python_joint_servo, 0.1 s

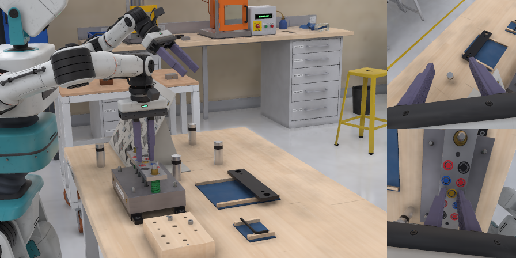R joints 112 34 -108 107 -74 80 -39, 426 -131 133, 0 0 -100, -95 -31 0, 22. L joints 93 61 -65 114 81 -69 -153, 555 192 322, 67 -37 -64, -48 -88 0, 72. Torso joints 376. Base. Camera 557 -1681 636, 0 96 -27, 100 -1 -3
right.servo_j([1.957, 0.601, -1.877, 1.873, -1.294, 1.403, -0.681])
right.gripper.move(0.022)
left.servo_j([1.629, 1.061, -1.134, 1.993, 1.416, -1.211, -2.665])
left.gripper.move(0.072)
torso.move(0.376)
base.move(0.000, 0.000, 0.000)

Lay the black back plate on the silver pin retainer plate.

right.servo_j([2.012, 0.597, -1.873, 1.857, -1.238, 1.430, -0.700])
left.servo_j([1.631, 1.061, -1.133, 1.991, 1.418, -1.213, -2.666])
torso.move(0.375)
